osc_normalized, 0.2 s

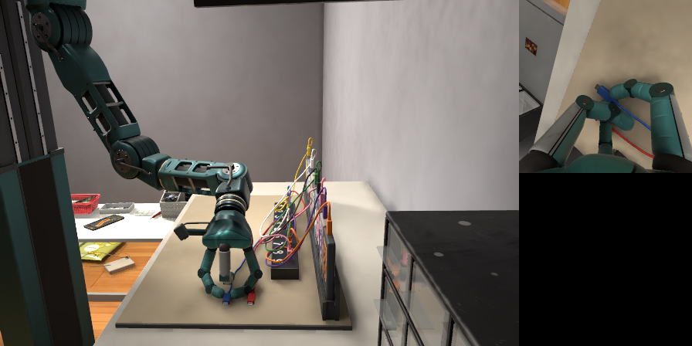R 537 -247 14, 7 -44 -89, -14 88 -45, 24, tips 0 29 107, 14 8 137, -14 8 137. Base. Camera 759 -858 436, -23 93 -27, 97 24 -3

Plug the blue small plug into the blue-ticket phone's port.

[0.001, 0.034, 0.082, 0.000, 0.000, 0.000, 0.88, 0.000, 0.000, 0.000, 0.000, 0.000, 0.000, 0.000, 0.000, 0.000, 0.000, 0.000, 0.000]
